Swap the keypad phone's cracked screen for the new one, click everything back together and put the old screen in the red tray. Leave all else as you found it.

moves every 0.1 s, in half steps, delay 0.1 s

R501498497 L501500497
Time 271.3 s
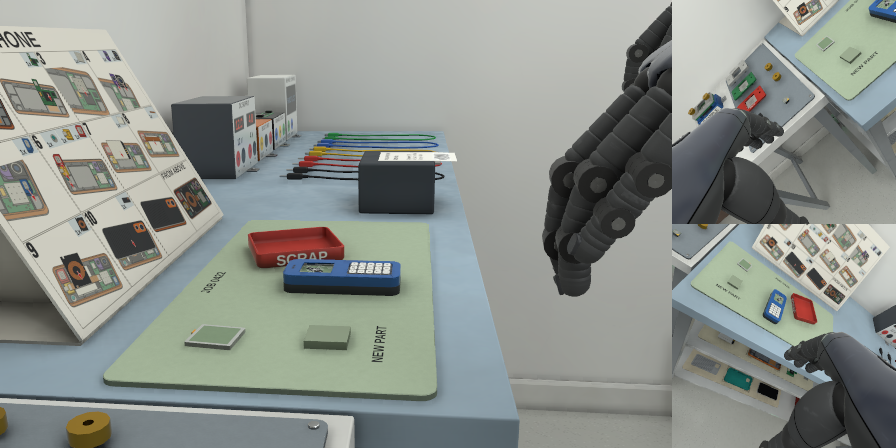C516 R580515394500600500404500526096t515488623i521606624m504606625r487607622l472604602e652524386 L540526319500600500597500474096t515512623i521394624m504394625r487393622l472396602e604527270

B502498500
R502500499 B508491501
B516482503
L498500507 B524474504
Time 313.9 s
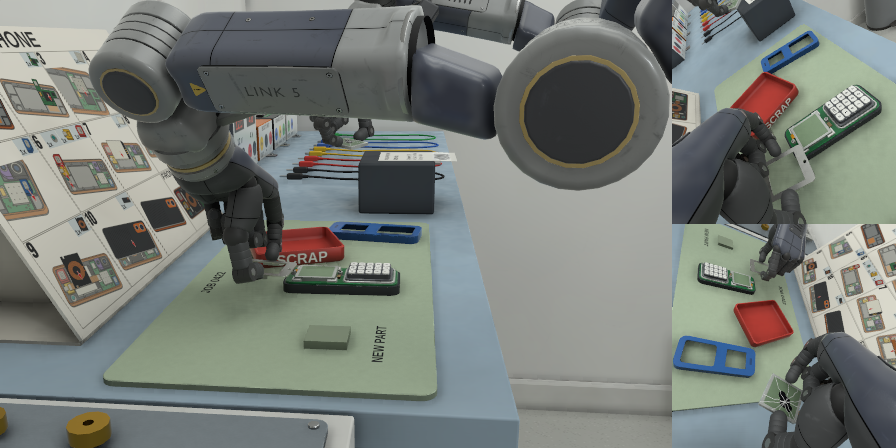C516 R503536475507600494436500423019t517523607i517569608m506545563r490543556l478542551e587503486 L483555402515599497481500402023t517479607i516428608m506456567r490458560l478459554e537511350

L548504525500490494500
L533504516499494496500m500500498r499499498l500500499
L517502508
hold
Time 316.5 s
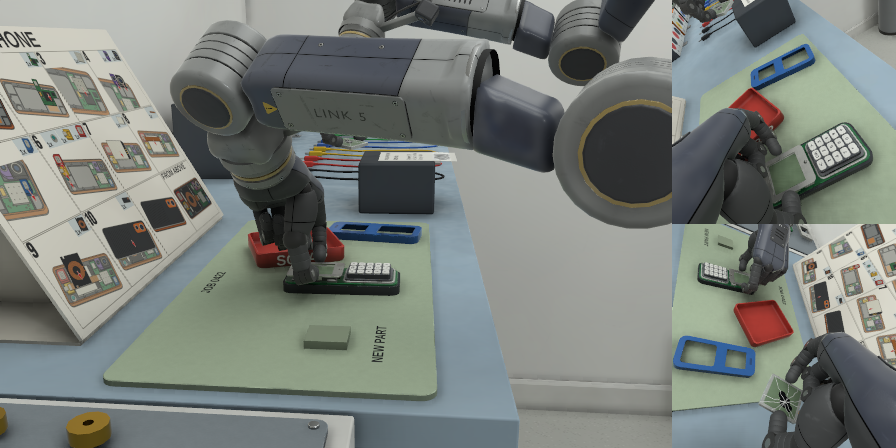C516 R503536475507600494436500423019t517523607i517569608m506545563r490543556l478542551e587503486 L493558409517598498488500401026t517482607i517426608m506455564r489457556l478459551e546516350

L501494498m500500506r500502506l501502505
L501492498t499500500m500500506r500500504l501501503
L501490498m500500505r500499503l500500503
L503490497m500501504r500500502l500500502
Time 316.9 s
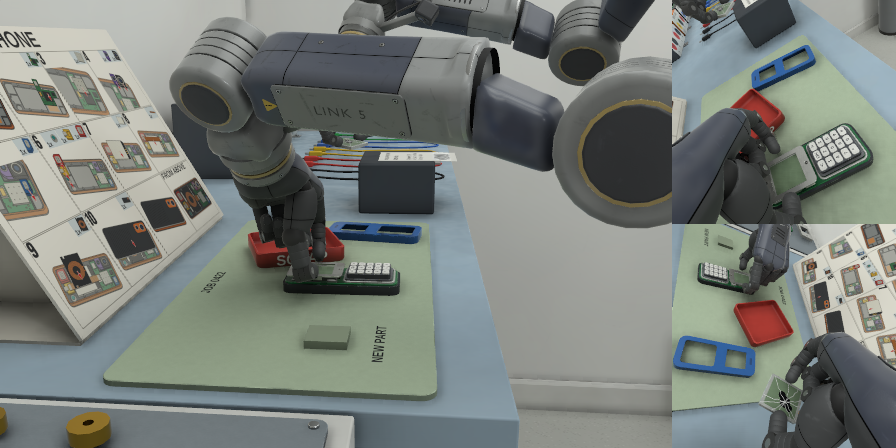C516 R503536475507600494436500423019t517523607i517569608m506545563r490543556l478542551e587503486 L493558409517598498488500401028t517482607i516424608m506456570r490459562l478460556e546516350

L501492498r500500502
Lm500500501l500500501
Lr500501501l501500501
Lr500501501
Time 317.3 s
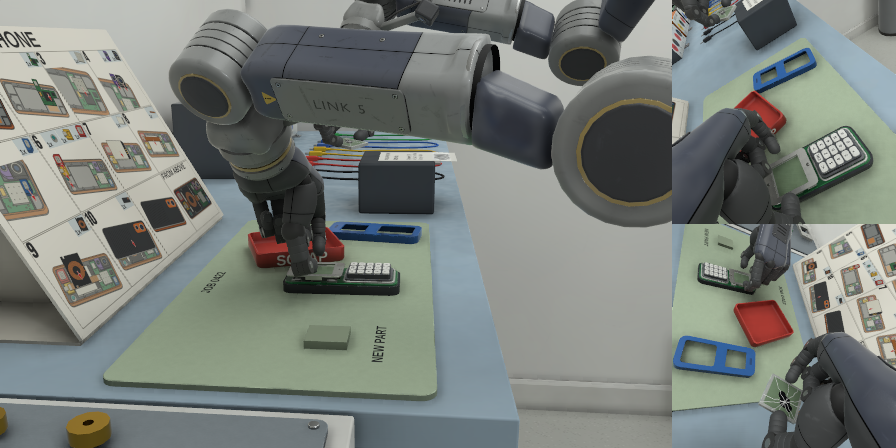C516 R503536475507600494436500423019t517523607i517569608m506545563r490543556l478542551e587503486 L493556409517598497488500401028t516482607i516424608m506457574r490459565l478460558e545516351

L503498497500500502500t501495500i500504500r500501502l501501502
L505498497502500510500i500505500
L505500495502500516500i501505500
Rt499505498 L505500495501500512500t500499499i500502499r500500499l500500499
Li500501500r500500499l500500499
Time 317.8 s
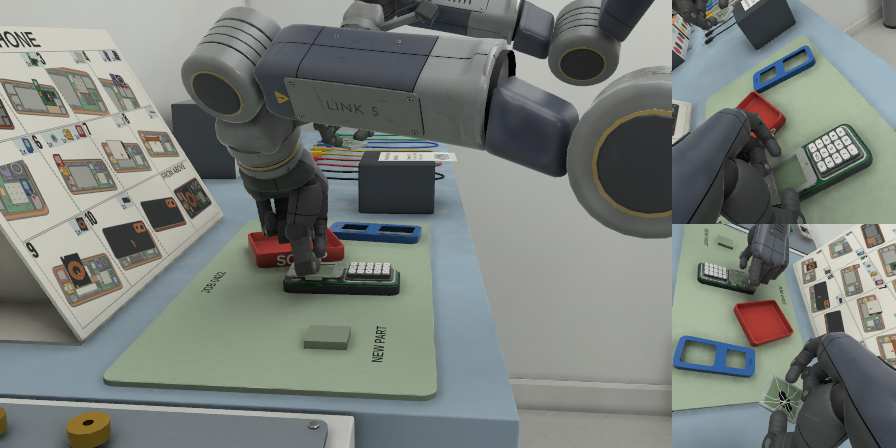C516 R503536475507600494436500423019t517523607i517569608m506545563r490543556l478542551e587503486 L493556409511599498488500401021t517478607i517428608m506457574r490460566l479461560e548518349

L500500498t500502499i500502499
L500504498t500498499i501505498m500500498r500500498l500500499
L501504498t500499500i500501500m500500501r500500501l500500501
L503504497t500496500i500503500m500500499r500500499l501500499
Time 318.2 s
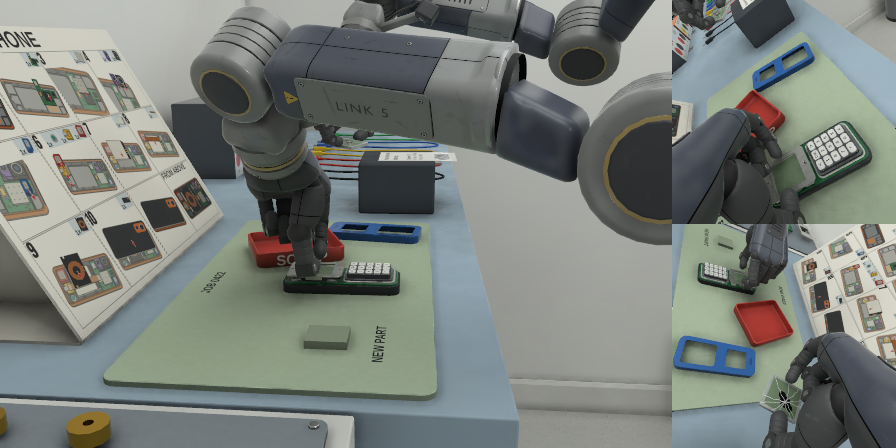C516 R503536475507600494436500423019t516523607i517569608m506545563r490543556l478542551e587503486 L493557409509600498488500401020t516478606i517431607m506456574r490460565l478461559e549519349

L503510497t500500501i499497501m500500501r500500501l501500501
L501516498
L501518498l500500501
L501524498t500501501i499497502
